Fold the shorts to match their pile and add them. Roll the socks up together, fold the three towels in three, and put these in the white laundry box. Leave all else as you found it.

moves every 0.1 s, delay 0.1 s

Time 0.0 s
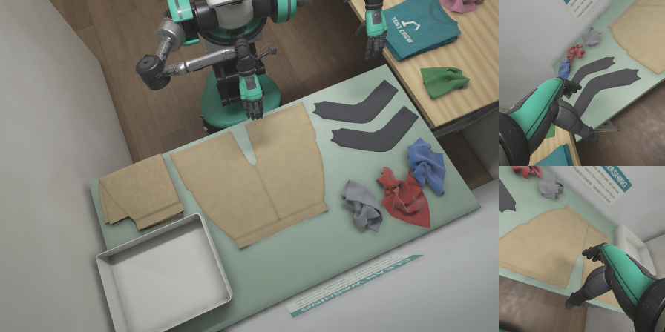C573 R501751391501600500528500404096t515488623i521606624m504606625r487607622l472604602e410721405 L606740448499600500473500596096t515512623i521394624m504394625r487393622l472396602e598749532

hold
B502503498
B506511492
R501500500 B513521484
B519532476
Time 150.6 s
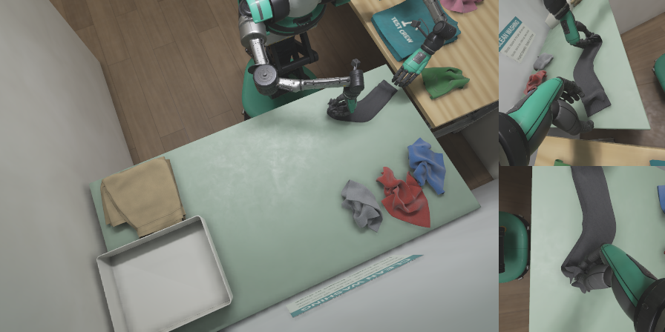C573 R587786407444582509581557487000t516540625i521554626m504552625r487547622l472549609e510743411 L657776436498600498569503572054t515488625i521418626m504419625r488418622l472416609e669745534

R504503500502500514500
R504504500501500512500e524491508
R503504499501500510500e522488507
R502503499501500509500e520492508
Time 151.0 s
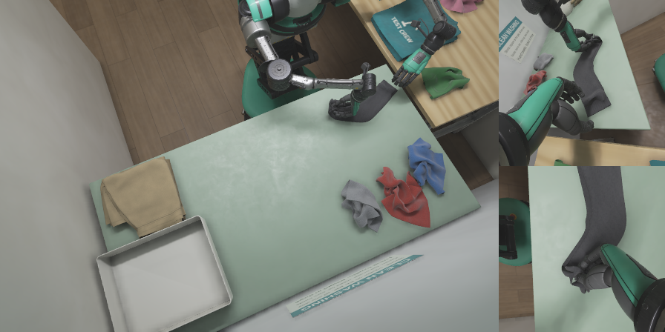C573 R588787407428569512568573489000t516540625i521554626m504552625r487547622l472549609e523741415 L656776436498600498569503572054t515488625i521418626m504419625r488418622l472416609e669745534

R502501499501500506500t503526488i499486494m501496497r500504501l499504501
Rt501504496i500501498m500506499r500513501l499511501
R501500500t499489500i499511500m500512500r499516500l500518501
Rt499486500i499515500m500513501r501511499l501512500
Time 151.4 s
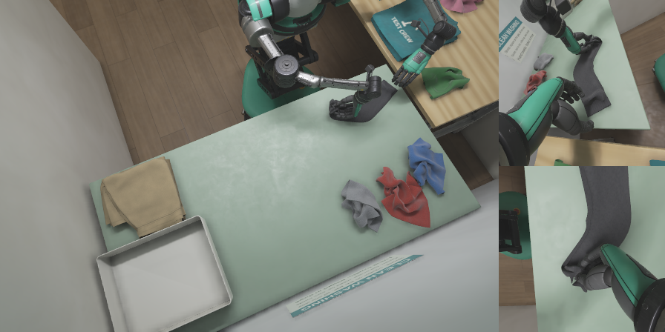C573 R588788406422562513561579490000t516541624i522555626m504555625r487552622l471554610e529739417 L656776436498600498569503572054t515488625i521418626m504419625r488418622l472416609e669745534

R501499500t499485501i499511499r501508499l501505499
R501498500t500494500i500503499l501504499
Rt500499500r500503500
R501499500m500503500
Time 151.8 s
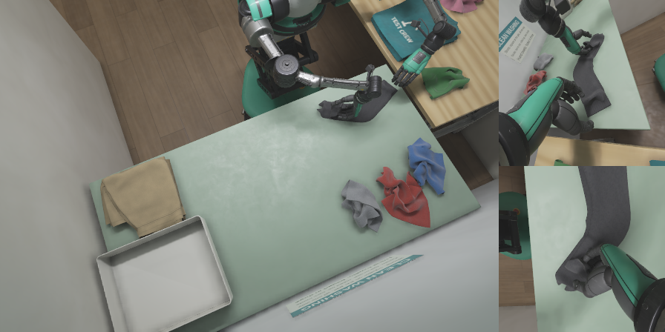C573 R589788406423562512561578490025t515526624i521568625m504566625r488565621l472566609e529738418 L656776436498600498569503572054t515488625i521418626m504419625r488418622l472416609e669745534

R501499500
R502498500
R505497500
R509497499
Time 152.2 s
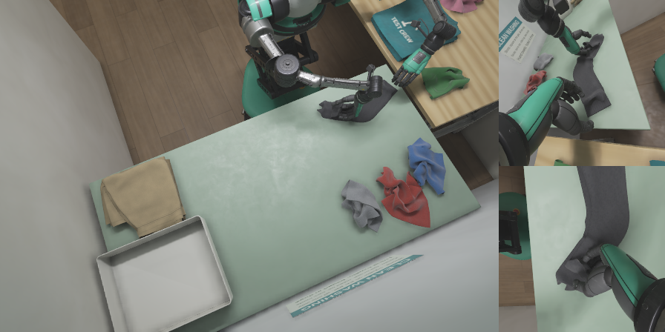C573 R589787406423562512561578490025t515527624i521567625m504567625r488566621l473569609e530738418 L656776436498600498569503572054t515488625i521418626m504419625r488418622l472416609e669745534

R512496498e515493508
R514495498m500499500e517489511
R512494498e515491510
R509493498500500499500m500498500
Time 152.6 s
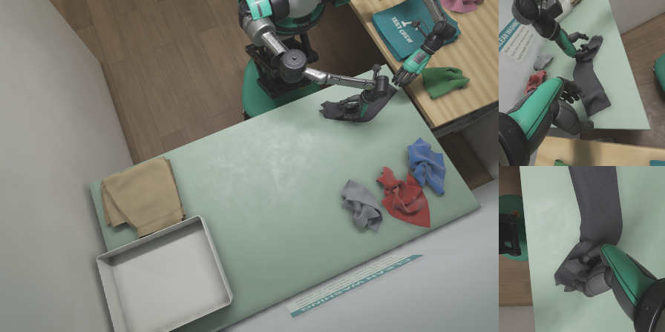C573 R595786406422562513561579490025t515527624i521567625m504568625r488566621l473569609e535736421 L656776436498600498569503572054t515488625i521418626m504419625r488418622l472416609e669745534

R503490499499500493500
R499485500498500487500
R495482501497500484500
R494480502497500484500
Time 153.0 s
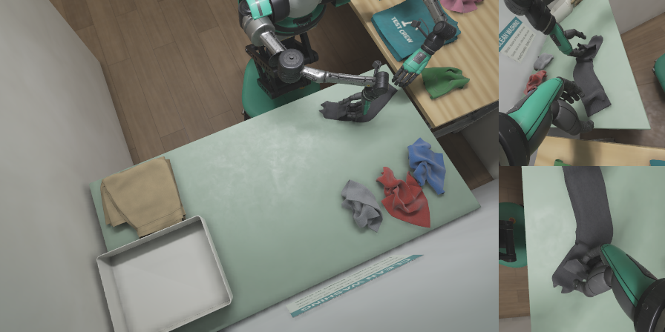C573 R596781405430571511570571489024t515527624i521567625m504566625r488566621l473569609e533733420 L656776436498600498569503572054t515488625i521418626m504419625r488418622l472416609e669745534

R493482502497500484500
R493487502498500484500
R491493502498500485500
R490497502498500485500
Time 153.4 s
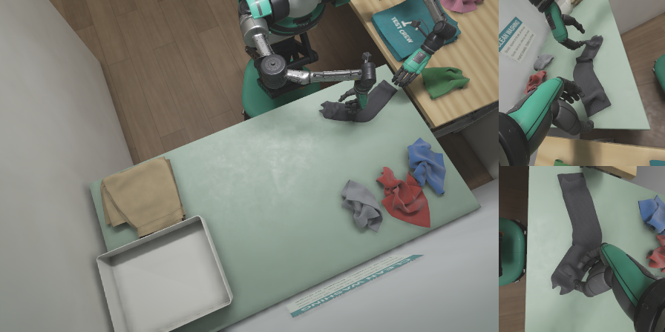C573 R594775406448585508584552487024t515527624i521567625m504566625r488566621l473569609e517732413 L656776436498600498569503572054t515488625i521418626m504419625r488418622l472416609e669745534

R487499502498500485500
R485499503498500485500
R482499504498500485500
R481499504499500485500
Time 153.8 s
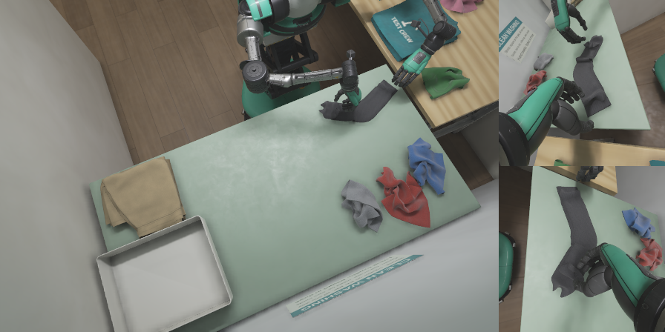C573 R590775406468595504594532485024t515527624i521567625m504566625r488566621l473569609e501736409 L656776436498600498569503572054t515488625i521418626m504419625r488418622l472416609e669745534

R478499504499500485500
R477500504498500485500
R475500505498500485500
R476500505498500486500
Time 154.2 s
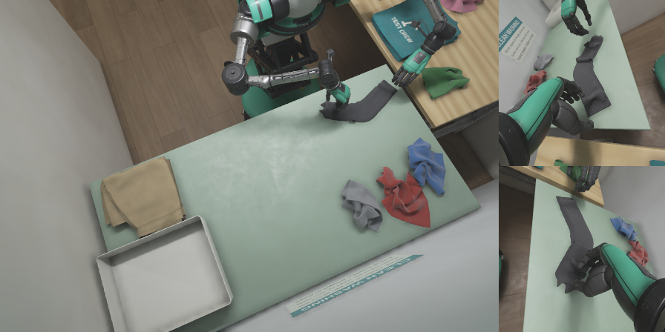C573 R582775407489599501598511485024t515527624i521567625m504566625r488566621l473569609e482741411 L656776436498600498569503572054t515488625i521418626m504419625r488418622l472416609e669745534

R484500504499500491500
R494500502
hold
hold
